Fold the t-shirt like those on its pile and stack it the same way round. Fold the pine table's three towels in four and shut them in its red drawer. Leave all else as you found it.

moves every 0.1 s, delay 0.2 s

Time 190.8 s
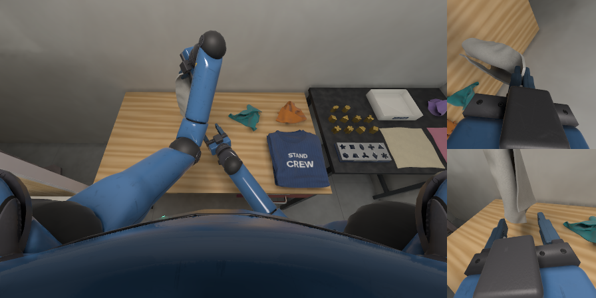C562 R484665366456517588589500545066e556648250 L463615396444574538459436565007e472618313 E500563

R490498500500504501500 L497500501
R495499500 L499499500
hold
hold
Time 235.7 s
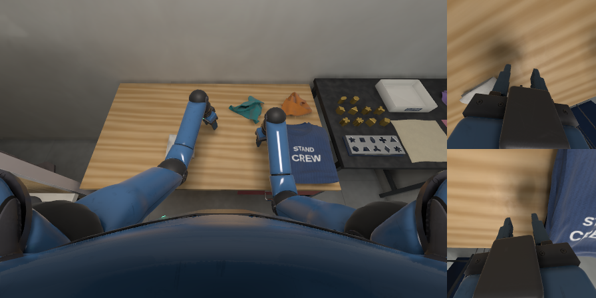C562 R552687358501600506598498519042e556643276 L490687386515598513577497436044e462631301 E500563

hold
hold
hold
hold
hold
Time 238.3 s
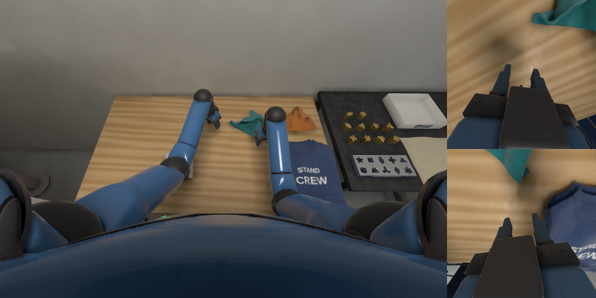C562 R553687358500600505598499517045e556643277 L491686387514598514577498436044e463630301 E500563

hold
R501498500500502501500
R501498502501504503500
R502498505501507505500
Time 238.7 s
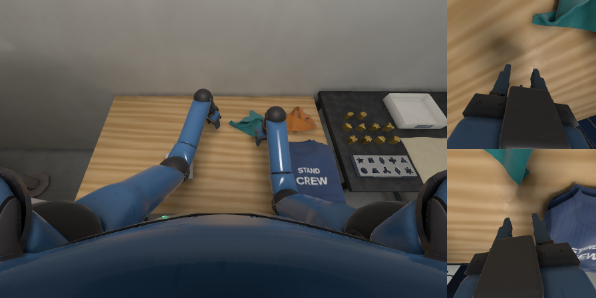C562 R553686359499600505599500516045e556643277 L491686387514598514577498436044e463630301 E500563

R503498507501509507500
R503497508501511508500
R503496508501513509497
R503496509502513510500
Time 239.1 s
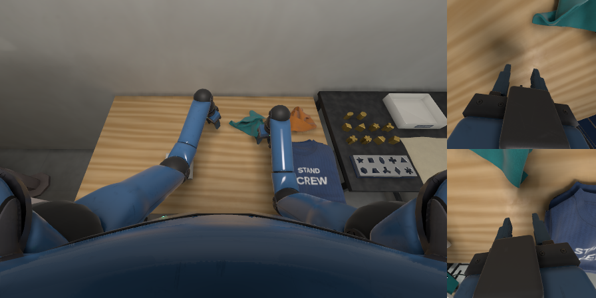C562 R554686361492599507600508505045e558643278 L491686386514598514577498436044e463630301 E500563

R503497510502513510500
R504497510502513509500
R504497510502513509500
R503498511501514510500
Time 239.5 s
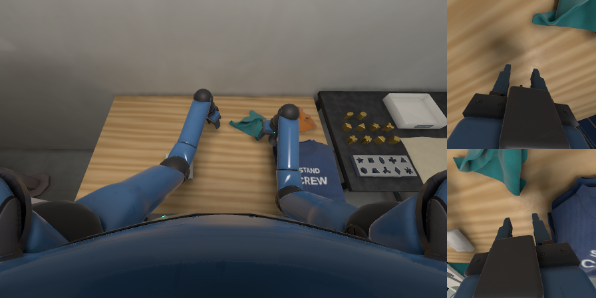C562 R555684366478597513596524483042e560642280 L491686386514598514577498436044e463630301 E500563

R503498511501514510500
R503498510502513509500
R504498510502513509497
R504499511502513509500
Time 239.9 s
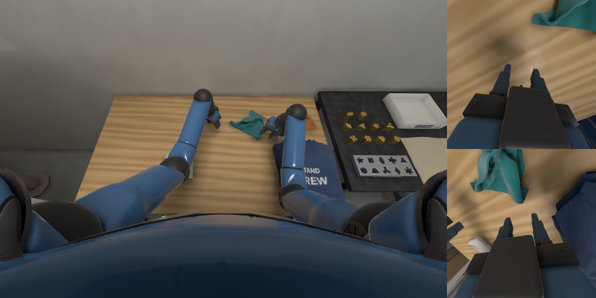C562 R557683370468593520587537466042e562642280 L491686386514598514577498436044e463630301 E500563

R504499511502513509500
R503498511502513509500
R504498511502513510500
R504499512502513510500
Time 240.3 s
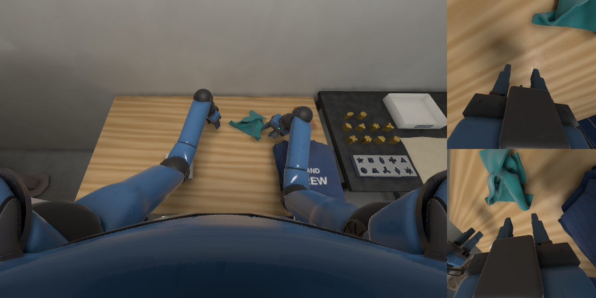C562 R558683375461587530572549451039e564642280 L491686386514598514577498436044e463630301 E500563

R504499512501513509500
R503500512501513509500
R503502512502514509497
R504503512502514509500
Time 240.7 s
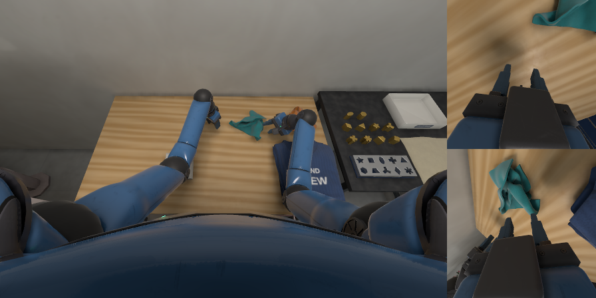C562 R560682380455580540553560440039e565642280 L491686386514598514577498436044e463630301 E500563

R505503512502513510500
R505504512502513510500
R504505513502513509500
R504506513502513509500
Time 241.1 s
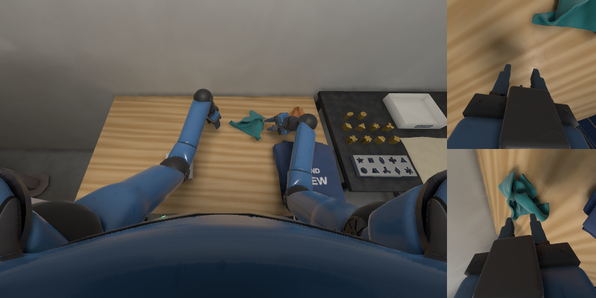C562 R562684387453571553526568432036e566642279 L491686386514598514577498436044e463630301 E500563

R504506513502514509497
R504507512502514509500
R504508512502513509500
R504507511501511508500
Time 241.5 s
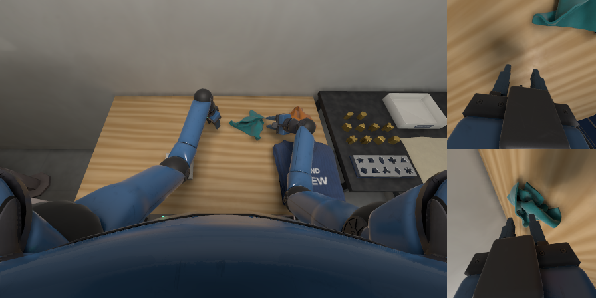C562 R564687392456564563505572431033e566642279 L491686386514598514577498436044e463630301 E500563

R504506510501510507500
R503505508501508505500
R502503505501506504500
R501501502
